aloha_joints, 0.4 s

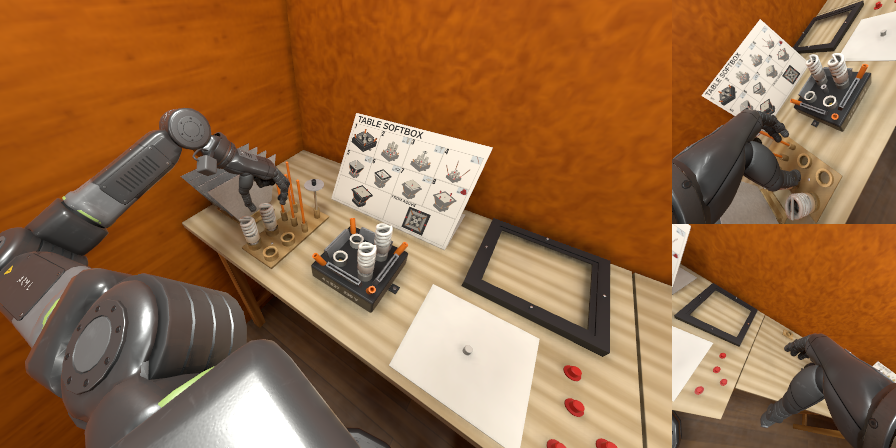R joints 101 59 -52 119 -96 109 -125, 390 -256 1212, 0 0 -100, 100 0 0, 96, tips 15 -12 123, 21 106 124, 4 106 125, -13 107 122, -28 104 102. L joints 121 119 -101 111 99 -75 -26, 273 533 1008, 0 0 -100, -95 32 0, 54, tips 15 -12 125, 23 -81 125, 6 -81 125, -10 -41 66, -22 -39 59. Torso joints 301. Base. Head 46 42. Camera 63 62 1397, 49 53 -69, 72 -69 -2
[2.111, 2.076, -1.760, 1.932, 1.719, -1.314, -0.460, 0.56, 0.015, -0.012, 0.125, 0.023, -0.081, 0.125, 0.006, -0.081, 0.125, -0.010, -0.041, 0.066, -0.022, -0.039, 0.059, 1.758, 1.025, -0.899, 2.079, -1.674, 1.900, -2.185, 1.00, 0.015, -0.012, 0.123, 0.021, 0.106, 0.124, 0.004, 0.106, 0.125, -0.013, 0.107, 0.122, -0.028, 0.104, 0.102, 0.301, 0.000, 0.000, 0.000, 0.810, 0.740]

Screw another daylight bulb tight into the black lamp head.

[2.047, 2.213, -1.814, 2.037, 1.140, -1.193, 0.409, 0.56, 0.015, -0.012, 0.125, 0.023, -0.081, 0.125, 0.006, -0.080, 0.125, -0.010, -0.041, 0.066, -0.021, -0.039, 0.058, 1.760, 1.023, -0.899, 2.078, -1.673, 1.901, -2.185, 1.00, 0.015, -0.012, 0.123, 0.021, 0.106, 0.124, 0.004, 0.106, 0.125, -0.013, 0.107, 0.122, -0.028, 0.104, 0.102, 0.301, 0.000, 0.000, 0.000, 0.810, 0.740]
